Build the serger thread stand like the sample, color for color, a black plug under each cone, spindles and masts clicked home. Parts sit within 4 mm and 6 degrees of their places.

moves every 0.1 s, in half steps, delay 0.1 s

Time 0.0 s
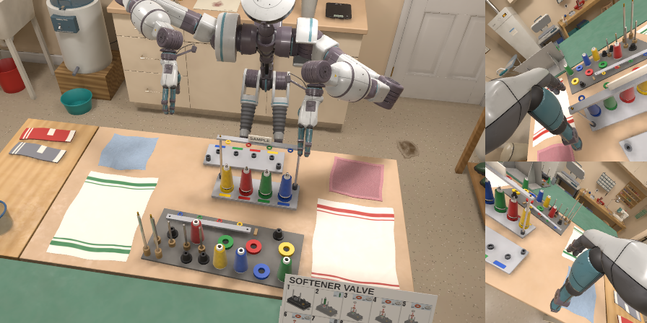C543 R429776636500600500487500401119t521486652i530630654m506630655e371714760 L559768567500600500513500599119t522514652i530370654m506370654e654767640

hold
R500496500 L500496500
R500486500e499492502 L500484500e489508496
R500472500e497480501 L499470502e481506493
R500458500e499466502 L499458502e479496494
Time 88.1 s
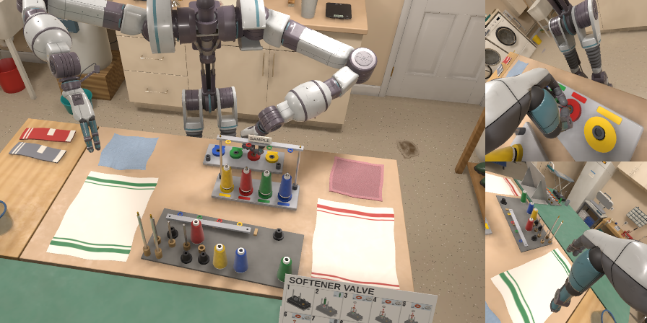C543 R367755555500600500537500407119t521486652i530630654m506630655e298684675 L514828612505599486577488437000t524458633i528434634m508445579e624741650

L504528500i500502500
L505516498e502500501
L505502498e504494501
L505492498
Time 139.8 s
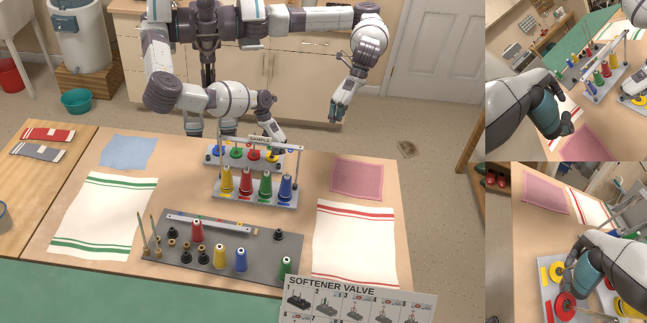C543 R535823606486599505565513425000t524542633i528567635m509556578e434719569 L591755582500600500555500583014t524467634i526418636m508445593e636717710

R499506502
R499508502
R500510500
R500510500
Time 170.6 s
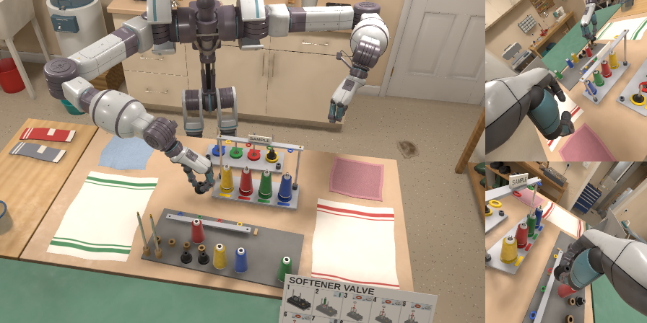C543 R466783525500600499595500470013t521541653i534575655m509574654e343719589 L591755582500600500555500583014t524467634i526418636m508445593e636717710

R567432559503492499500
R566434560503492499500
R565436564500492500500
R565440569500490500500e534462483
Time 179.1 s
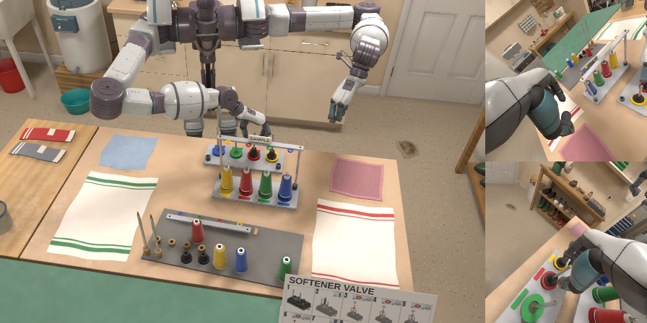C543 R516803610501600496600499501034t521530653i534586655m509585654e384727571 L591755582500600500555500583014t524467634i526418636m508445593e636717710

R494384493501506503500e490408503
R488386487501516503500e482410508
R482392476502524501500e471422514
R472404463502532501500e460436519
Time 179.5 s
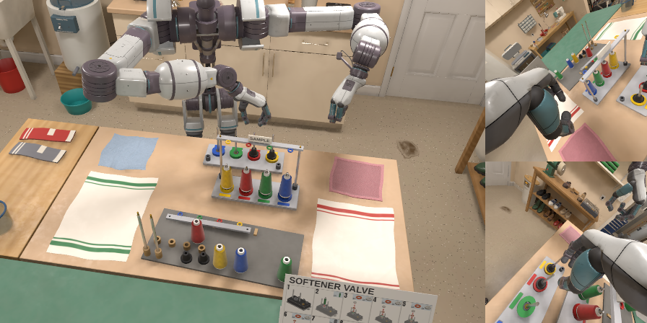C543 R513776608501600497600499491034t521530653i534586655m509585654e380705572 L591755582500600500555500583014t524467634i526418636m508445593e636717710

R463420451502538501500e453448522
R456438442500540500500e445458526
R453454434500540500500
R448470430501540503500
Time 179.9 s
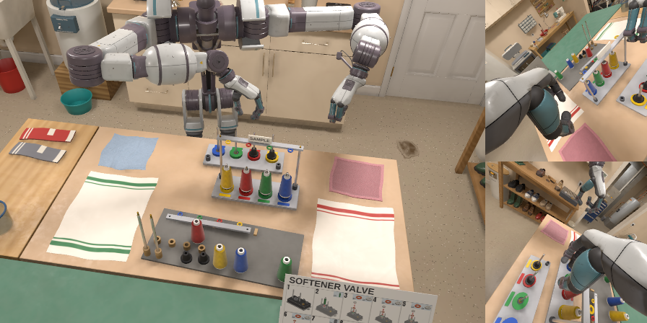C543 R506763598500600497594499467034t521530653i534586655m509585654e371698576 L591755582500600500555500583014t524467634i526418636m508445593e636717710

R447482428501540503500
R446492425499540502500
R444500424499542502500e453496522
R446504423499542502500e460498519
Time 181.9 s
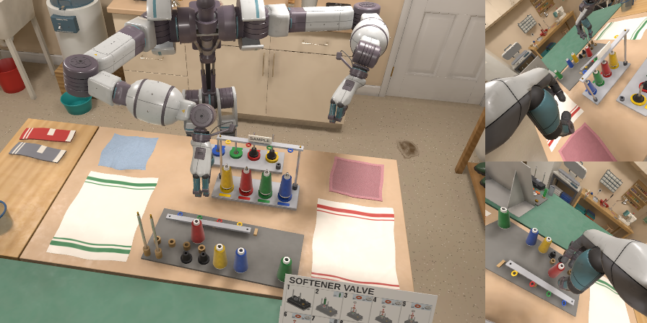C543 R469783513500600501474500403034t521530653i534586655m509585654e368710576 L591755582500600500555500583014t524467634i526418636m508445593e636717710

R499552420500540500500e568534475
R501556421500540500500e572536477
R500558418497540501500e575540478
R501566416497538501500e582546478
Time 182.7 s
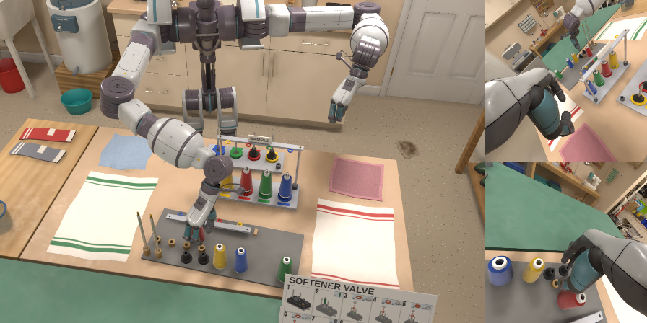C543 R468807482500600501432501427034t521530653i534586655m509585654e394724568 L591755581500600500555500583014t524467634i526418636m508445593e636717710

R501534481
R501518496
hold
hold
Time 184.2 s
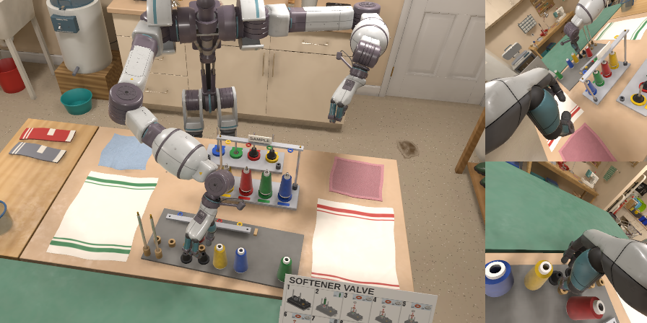C543 R468817477500600500431500428034t521530653i534585655m509585654e401733568 L591755582500600500555500583014t524467634i526418636m508445593e636717710

R499556502
R500534500e508514501
R501514498
R500504500
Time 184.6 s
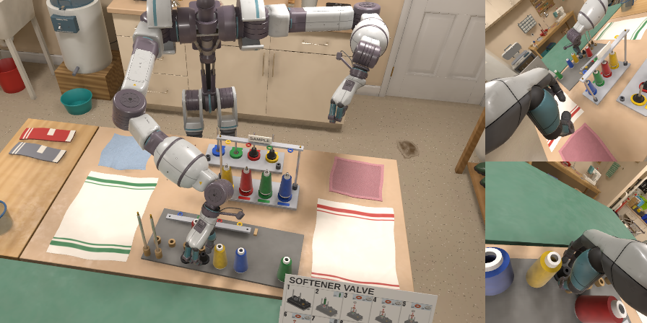C543 R468827477500600501431501428034t521530653i534585655m509585654e403737569 L591755581500600500555500583014t524467634i526418636m508445593e636717710

hold
hold
hold
hold
hold
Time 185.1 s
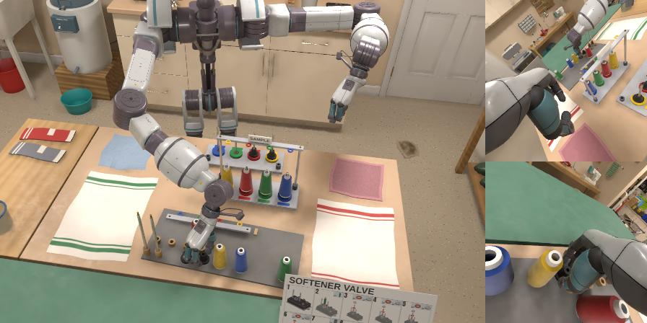C543 R468827477500600501431501428034t521530653i534585655m509585654e403738569 L591755582500600500555500583014t524467634i526418636m508445593e636717710

R498498499
hold
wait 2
Rt501503500i500498500m500499500
Rt501506500i500495500m500496500
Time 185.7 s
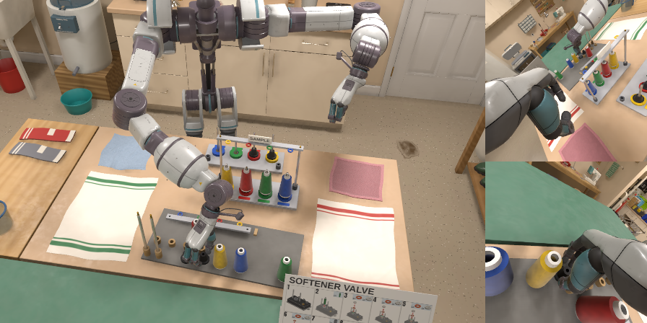C543 R467827477500600501431501428034t521531653i534585655m509585654e402738569 L591755582500600500555500583014t524467634i526418636m508445593e636717710

Ri500495500
Rt500505500i500495500m500496500
Rt500504500i500495500m500496500
Rt500504500i500495500m500496500
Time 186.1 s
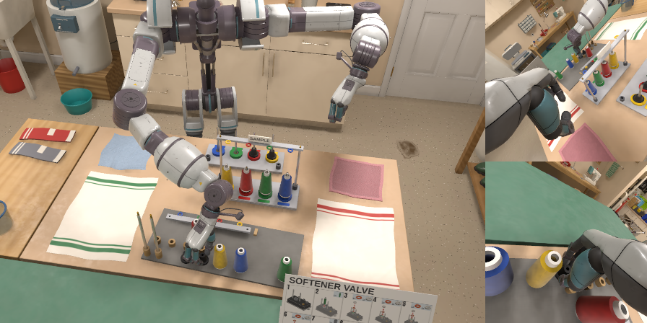C543 R467827477500600501431501428022t522537653i534579655m509580654e402738569 L591755582500600500555500583014t524467634i526418636m508445593e636717710

Rt500504500i500495500m500496500
Rt500499500i499500500m500496501
Ri500501500m500496501
Rt500504499i500497499m500500499
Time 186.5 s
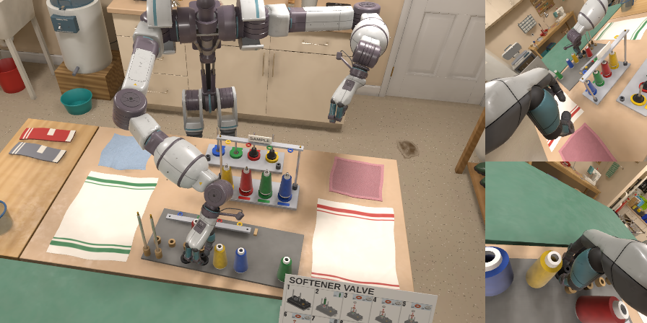C543 R467827477500600500431501428019t521537654i534577655m509576655e402737569 L591755582500600500555500583014t524467634i526418636m508445593e636717710

R500502500t501510498i500494499m500500499
hold
R500498500t501509498m500498499
R500484500t501509497i499494498m500497498
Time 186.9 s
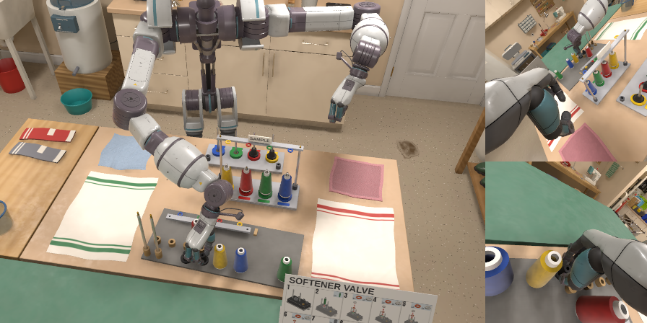C543 R467827477500600500431501428017t521539653i534576655m509577654e402738569 L591755582500600500555500583014t524467634i526418636m508445593e636717710

R503466503500498500500
R511436517500494500500t501509498m500497499
R519416533500488500500e468446498
R528406550500480500500t502510498e460438499
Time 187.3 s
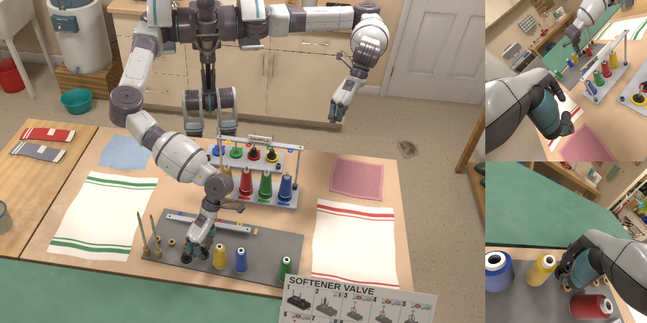C543 R469816480500600500434500425016t521539653i534576655m509576654e398731568 L591755581500600500555500583014t524467634i526418636m508445593e636717710

R532408560500472500500t502511497i498493498m500496498e454440501
R536424566502464501500t502512497m500495498e453450505
R536428561500460500500e457452507
R535432559501460498500e458456509
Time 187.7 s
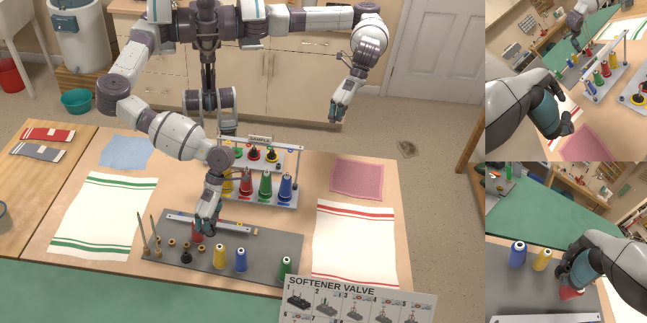C543 R476799493500600499453499412016t521540653i534576655m509576654e388719569 L591755582500600500555500583014t524467634i526418636m508445593e636717710

R536438561503460499500e462462509
R535440563503458499500e464464510
R535440563501458498500e466464510
R533440564501460498500
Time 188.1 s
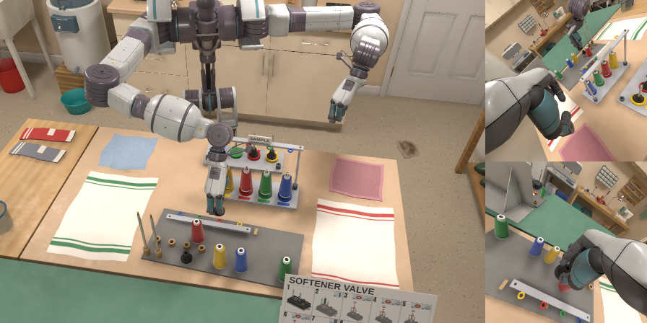C543 R484786506500600499481499402016t521540653i534576655m509576654e381712571 L591755582500600500555500583014t524467634i526418636m508445593e636717710

R532442566503460499500
R531444568502458501500
R531446568500458500500e474468511
R529448569501460498500e474468511
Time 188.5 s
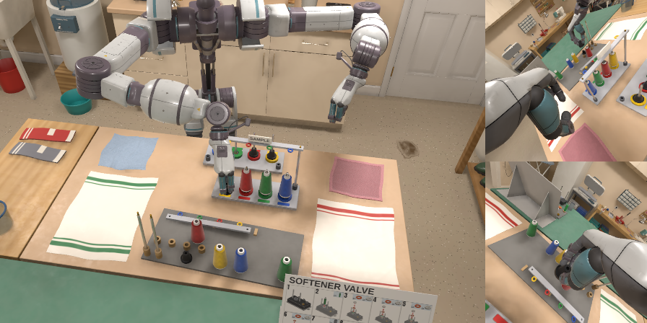C543 R489776518499600499506499400016t521540653i534576655m509576654e376707573 L591755582500600500555500583014t524467634i526418636m508445593e636717710

R527448573503460499500e476472512
R526450575503460499500e476478512
R526450575501460498500e478478513
R523456578501460498500e479480511
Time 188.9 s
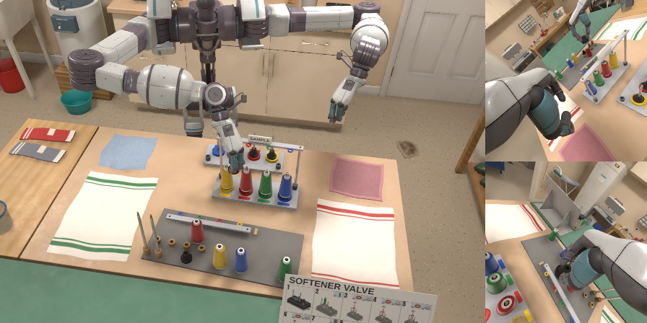C543 R496765535500600499538499407016t521540653i534576655m509576654e370700576 L591755582500600500555500583014t524467634i526418636m508445593e636717710

R521458579501458498500e479482511
R517462582503458499500e479486511
R515462583503460499500t503512497i499492497e480486512
R511468586503460499500e483488511
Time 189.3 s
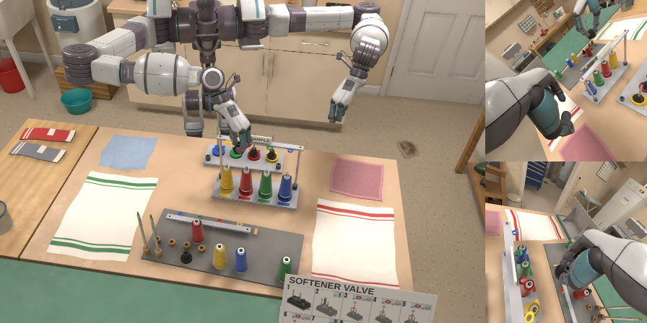C543 R499756552500600499563499422016t521540653i534576655m509576654e366696578 L591755582500600500555500583014t524467634i526418636m508445593e636717710

R508476589502460501500e481492510
R505480590500458500500e482496508
R503482591501458498500e481496510
R498494592503460499500e480504507
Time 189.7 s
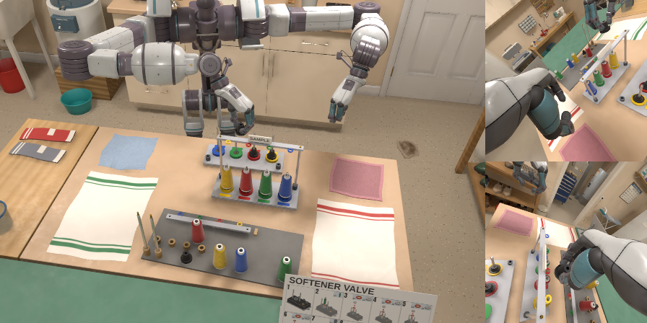C543 R500752568500600498581499441016t521540653i534576655m509576654e364695580 L591755582500600500555500583014t524467634i526418636m508445593e636717710

R494494592503460499500e482504508
R492502591503460499500e484508507
R492510591503458499500e488512504
R491518589502458501500
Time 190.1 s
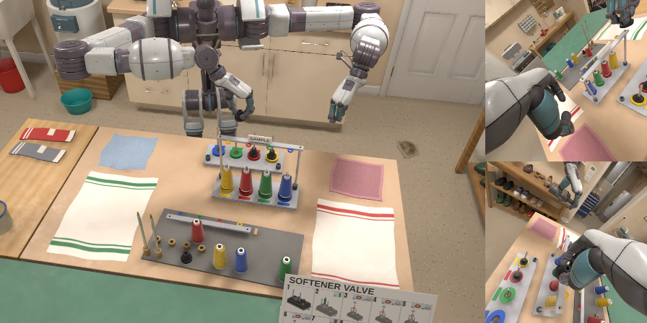C543 R499753590500600499595499470016t522540653i534576655m509576654e359696581 L591755582500600500555500583014t524467634i526418636m508445593e636717710

R490530586502460501500
R493544579503460499500
R494560571503460499500
R496580561502462501500e509552488
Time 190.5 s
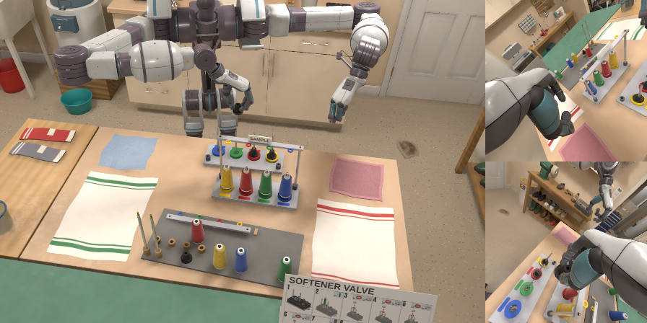C543 R497759605500600499600500495016t522540653i534576655m509576654e359700581 L591755582500600500555500583014t524467634i526418636m508445593e636717710

R495596550502466501500e513558488
R499604536503474499500e511566489
R498604521503484499500e507570492
R499578508500492500500
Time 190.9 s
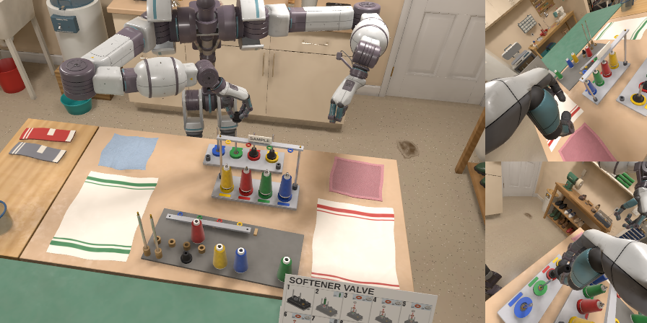C543 R497782614500600500598500518016t522540653i534576655m509576654e362716578 L591755582500600500555500583014t524467634i526418636m508445593e636717710

R499550504
R499524502
hold
hold
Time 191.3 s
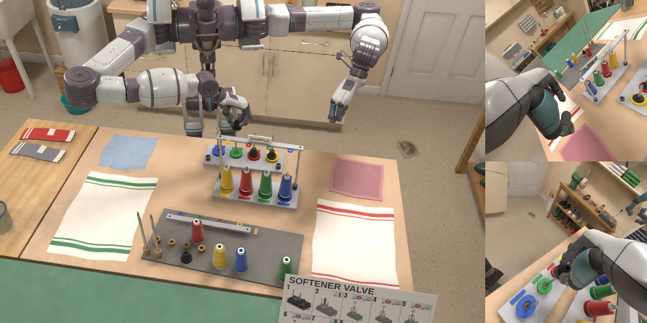C543 R496789615500600500598500519016t522540653i534576655m509576654e362721578 L591755582500600500555500583014t524467634i526418636m508445593e636717710

hold
R497506497502500501500
R494510493503500503500
R496510494503500503500
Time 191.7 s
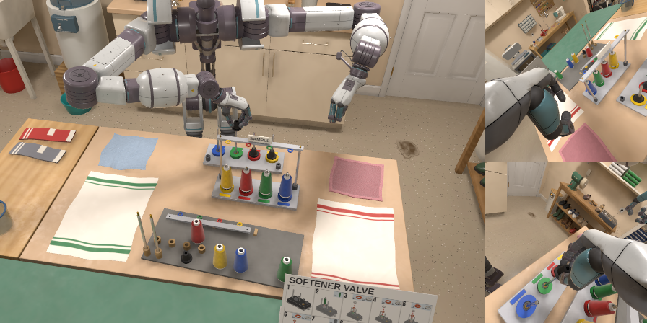C543 R496790614499600501598501519016t522540653i534576655m509576654e362721578 L591755582500600500555500583014t524467634i526418636m508445593e636717710

R500508496
R500512500
R500516500
R500520500
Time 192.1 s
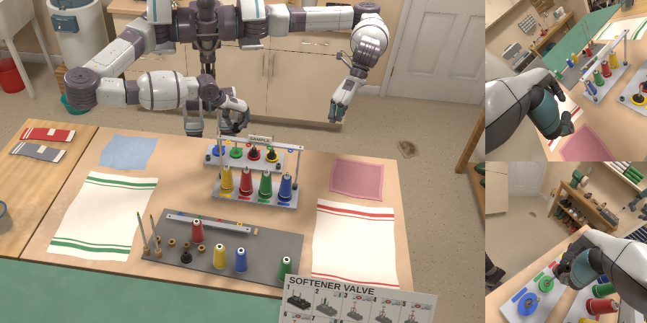C543 R496792614498600502598501519016t522540653i534576655m509576654e362723578 L591755582500600500555500583014t524467634i526418636m508445593e636717710

R500520500
R500514500
hold
hold
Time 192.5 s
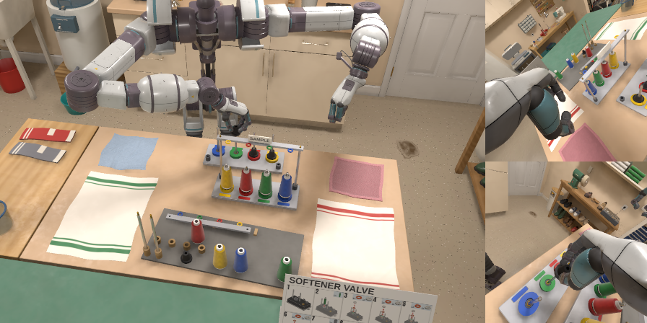C543 R496795614499600502598501519016t522540653i534576655m509576654e362725578 L591755582500600500555500583014t524467634i526418636m508445593e636717710

hold
R500516500
R500536500e503518499
R500568500e506540500
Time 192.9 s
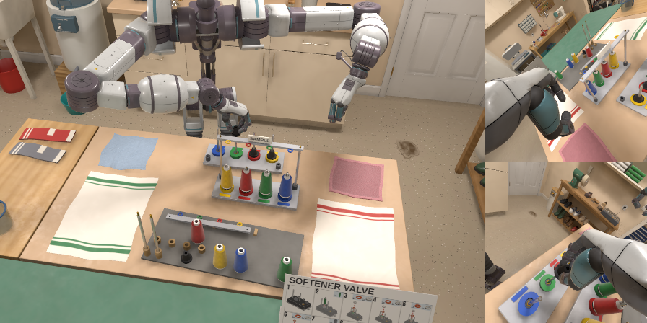C543 R496797614498600501598501519016t522540653i534576655m509576654e362725578 L591755582500600500555500583014t524467634i526418636m508445593e636717710

R500590500e505558504
R500602500e505568509
R500594500e505562509
R500570500e503546508
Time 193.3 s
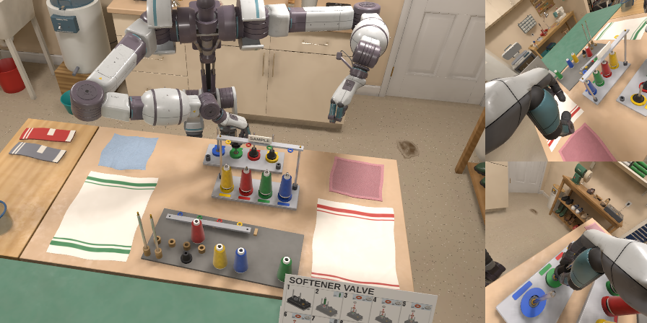C543 R496816614498600502598501519016t522540653i534576655m509576654e363736579 L591755582500600500555500583014t524467634i526418636m508445593e636717710

R500544500e502530505
R503518499e501512503
hold
hold
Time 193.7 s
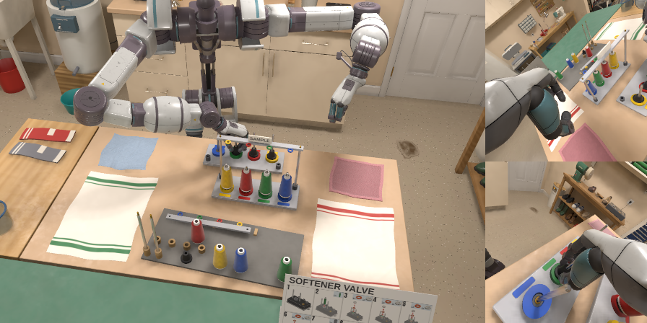C543 R496824614498600501598501519016t522539653i534576655m509575654e364743580 L591755582500600500555500583014t524467634i526418636m508445593e636717710

Rt502509498i498494499m500497499
Rt501503500i499498500m500499500
R500500500t500499500i500500499m500501500
Ri500500499
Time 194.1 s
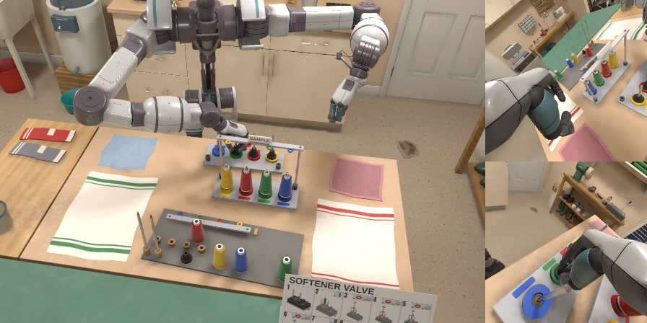C543 R496824614498600501598501519017t522539654i534577655m509576654e364743580 L591755582500600500555500583014t524467634i526418636m508445593e636717710

Rt500499500i500501500m500501500
Ri500501500m500501500
Rt500497500i500503500m500504500
Rt500493499i500506500m500507500
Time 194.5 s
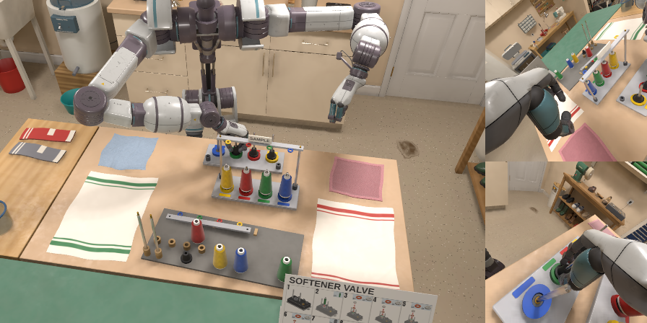C543 R496824614498600501598501519020t522537654i534578655m509577654e364743580 L591755582500600500555500583014t524467634i526418636m508445593e636717710

Ri500507500m500507500
hold
Ri499502500
Rm500501501
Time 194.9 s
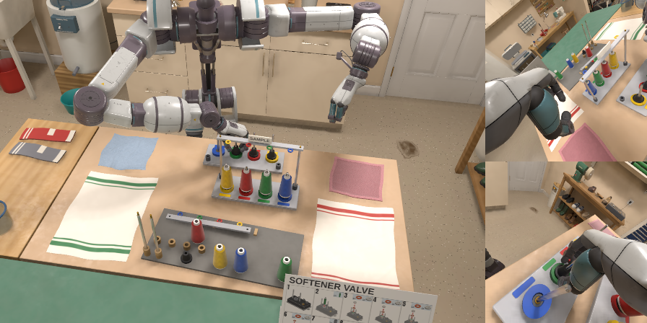C543 R496824614499600501598501519034t522531653i534586655m509585654e364743580 L591755582500600500555500583014t524467634i526418636m508445593e636717710

R500498500
R500484500
R500466500
R500446500
R500430500
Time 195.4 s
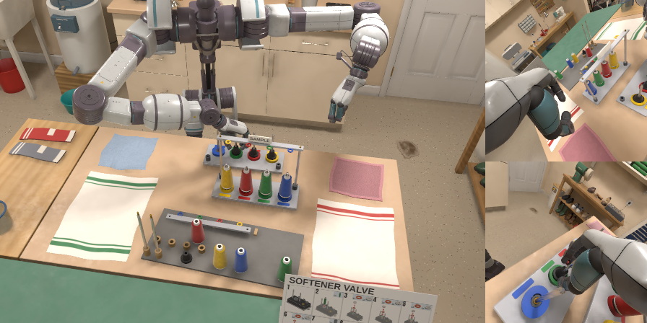C543 R496817614499600501598501519035t522530653i533586655m509585655e363739579 L591755582500600500555500583014t524467634i526418636m508445593e636717710

R498410499e497436492
R499394497e495424491
R499386497502502501500e493420495
R497384497502506501500e491424501
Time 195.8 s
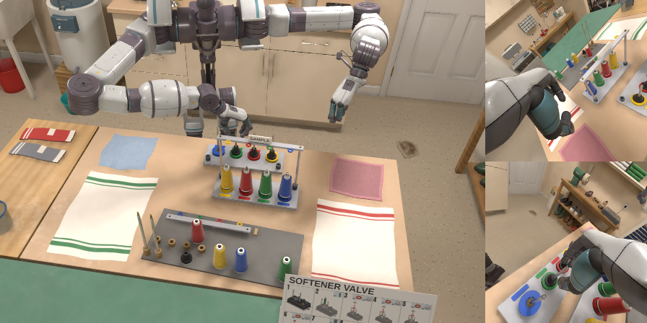C543 R495797613499600501598501518035t522530653i533585655m509585655e362725578 L591755582500600500555500583014t524467634i526418636m508445593e636717710

R492384488500514500500e481424510
R485390479500522500500e470430516
R476400469502530501500e460438525
R469416460502536501500e454448529
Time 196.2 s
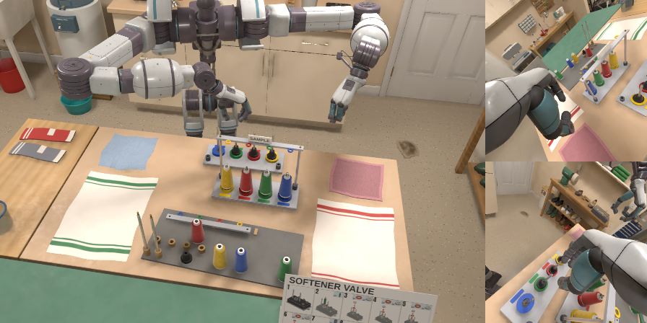C543 R493774610499600502600501504035t522530653i533585655m509585655e356710581 L591755582500600500555500583014t524467634i526418636m508445593e636717710

R463432447500540500500e447458535
R459452441499542502500e447468535
R455464435499540502500
R452476432500540500500
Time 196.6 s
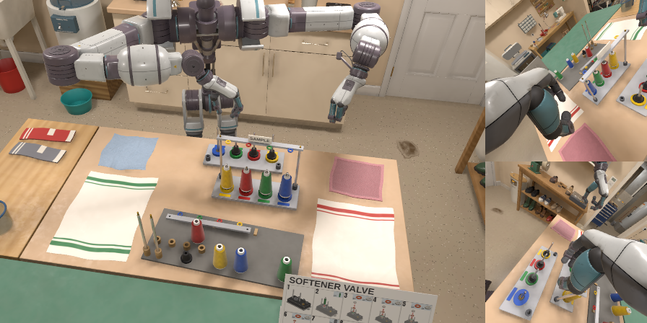C543 R485763600500600502598501478035t522530653i533585655m509585655e347704587 L591755582500600500555500583014t524467634i526418636m508445593e636717710

R450486431500540500500
R449494428499540502500
R449500426499540502500e465496529
R452504425499540502500
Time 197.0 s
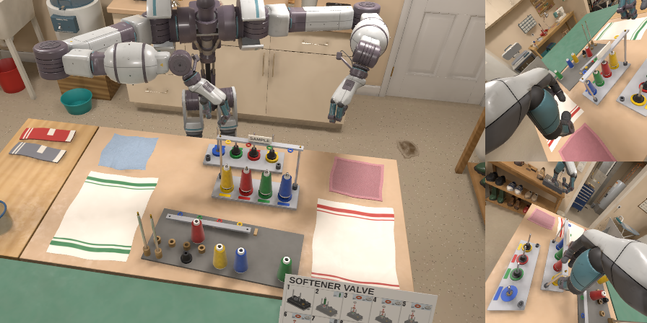C543 R474760583501600502585501448035t522530653i533585655m509585655e335703596 L591755582500600500555500583014t524467634i526418636m508445593e636717710

R456508427497540501500
R458510426497542501500
R461514424499542502500
R462518421499540502500e497504503
